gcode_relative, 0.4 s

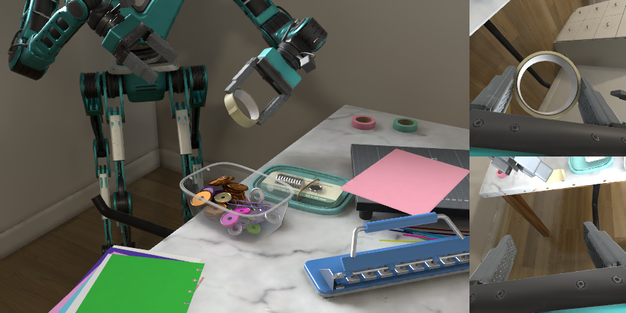R 522 19 919, 31 72 -62, 85 -51 -16, 94. L 615 188 850, 29 -74 -60, -16 -66 74, 84. Camera 1710 -60 1271, -88 18 -44, 20 98 -1

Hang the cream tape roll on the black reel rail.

T1 G91 G1 X26.1 Y28.6 Z-7.6 A-7.6 B3.8 C0.8 S94.0
T2 G91 G1 X-17.9 Y-40.8 Z6.6 A-13.3 B6.4 C-3.3 S74.1
